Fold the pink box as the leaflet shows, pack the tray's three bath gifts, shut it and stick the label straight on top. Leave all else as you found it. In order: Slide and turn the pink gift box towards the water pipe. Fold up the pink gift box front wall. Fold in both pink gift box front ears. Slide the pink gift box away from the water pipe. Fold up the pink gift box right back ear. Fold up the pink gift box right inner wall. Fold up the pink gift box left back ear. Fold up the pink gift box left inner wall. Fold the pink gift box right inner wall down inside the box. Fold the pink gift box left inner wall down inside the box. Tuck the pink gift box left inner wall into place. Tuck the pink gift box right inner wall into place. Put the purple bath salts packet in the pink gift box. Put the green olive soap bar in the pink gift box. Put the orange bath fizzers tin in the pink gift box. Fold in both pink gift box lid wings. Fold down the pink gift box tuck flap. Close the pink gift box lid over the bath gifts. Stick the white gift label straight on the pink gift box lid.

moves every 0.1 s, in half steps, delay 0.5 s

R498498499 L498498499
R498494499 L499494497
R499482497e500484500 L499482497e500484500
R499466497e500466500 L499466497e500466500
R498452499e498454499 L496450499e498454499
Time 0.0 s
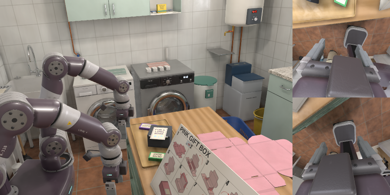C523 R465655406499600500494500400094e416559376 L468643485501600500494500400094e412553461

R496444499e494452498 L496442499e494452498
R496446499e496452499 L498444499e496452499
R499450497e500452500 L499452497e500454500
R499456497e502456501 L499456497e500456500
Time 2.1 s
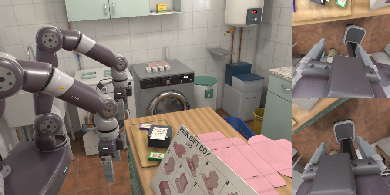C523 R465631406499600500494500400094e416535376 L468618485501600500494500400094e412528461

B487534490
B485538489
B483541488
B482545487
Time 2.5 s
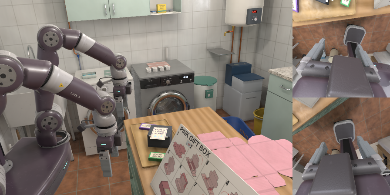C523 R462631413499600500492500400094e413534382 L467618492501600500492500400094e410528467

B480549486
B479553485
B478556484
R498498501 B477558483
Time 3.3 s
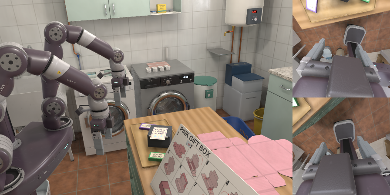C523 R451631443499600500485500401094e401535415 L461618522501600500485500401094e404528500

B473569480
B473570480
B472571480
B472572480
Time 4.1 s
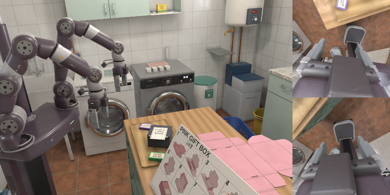C523 R439631492499600500474500403094e386534468 L458618569501600500474500403094e398528553

B472571479
B473570480
B473569481
B473568481
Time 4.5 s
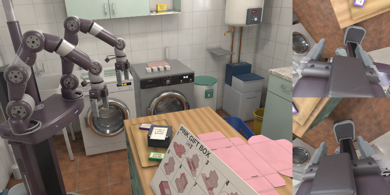C523 R434631520499600500469499405094e380534499 L458618596501600500469500405094e397528583

B474565481
B475563482
B476561482
B477558483
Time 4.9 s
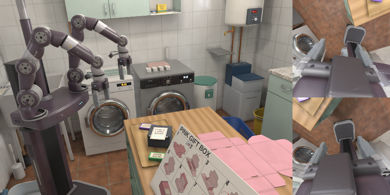C523 R431631547499600500463499407094e376534530 L459618621501600500463500407094e398528612

B478555484
B479552485
B481549486
B482546487
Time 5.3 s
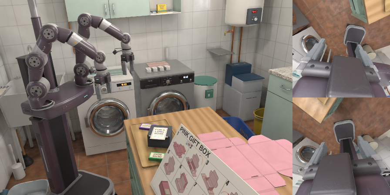C523 R430631572499600500458499409094e374534558 L462618645501600500458500409094e401528639

B483542488
B485538489
B487533490
B488529492
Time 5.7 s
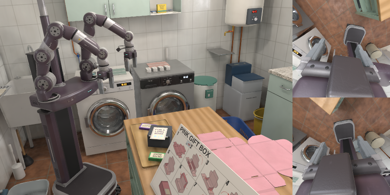C523 R430631593499600500454499411094e373534582 L466618664501600500454500411094e404528662

B489525493
B491521494
B493517495
B495512496
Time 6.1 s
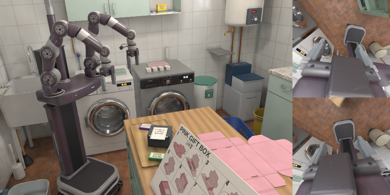C523 R431631608499600500451499413094e374534601 L469618679501600499451500413094e407528679

B497508498
hold
B501503499
B504506496
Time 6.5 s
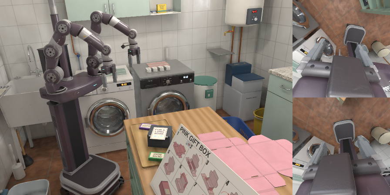C523 R431631618499600500449499414094e374534612 L471618687501600499449500414094e409528690

B506512493
B509518490
B511523487
B514527484
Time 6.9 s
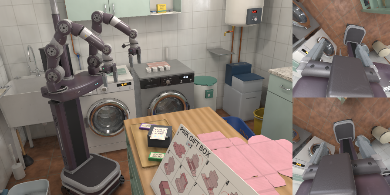C523 R432631620499600500448499414094e375534616 L472618689500600499449500414094e410528693

B516532482
B519536479
B521541477
B523545474
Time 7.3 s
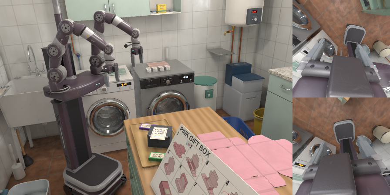C523 R436631621499600500447500415094e378534618 L477618689501600500447500415094e415528695

B525549472
B527552470
B529555469
B531557467
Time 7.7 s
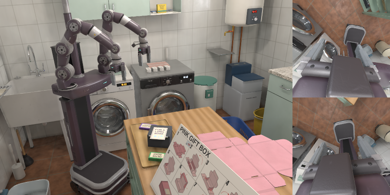C523 R447631625499600500442500419094e388534625 L492618691501600500442500419094e429528699

B532560465
B533562463
B534565462
B535566462
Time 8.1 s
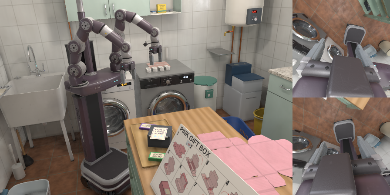C523 R464631630499600500435500424094e405534634 L514618691501600500435500424094e452528705

B536567462
B536567461
B536568461
B536568461
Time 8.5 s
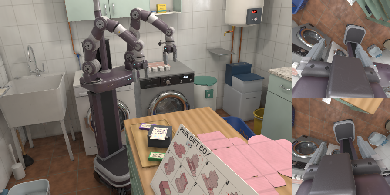C523 R482631632499600500429500430094e426534643 L538618689500600500429500430094e480528709

B536568461
B536567461
B535565462
B534564463
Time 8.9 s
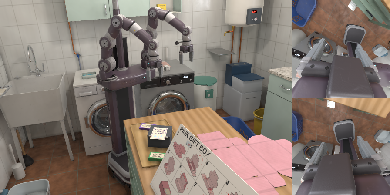C523 R509631634499600500420499440094e451534651 L572618684500600499420500439094e512528710

B533562464
B532559466
B530557467
B528554469
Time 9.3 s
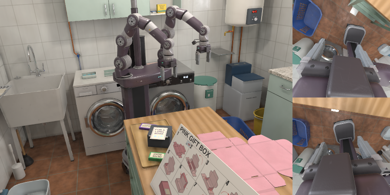C523 R533631633499600500414499449094e477534656 L601618675500600499414500449094e545528708

B526551471
B525547473
B523543475
B520539477
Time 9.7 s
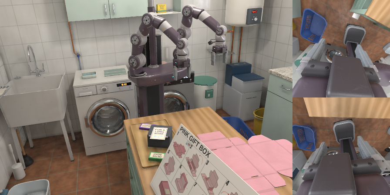C523 R554631629499600500409499458094e502534657 L626618663500600499409500458094e574528702

B518535480
B515531483
B513526485
B510521488
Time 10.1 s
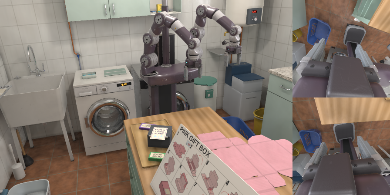C523 R571631624499600500406499466094e522534657 L646618652500600499406500466094e598528695

B508515491
B505510494
B503505497
hold
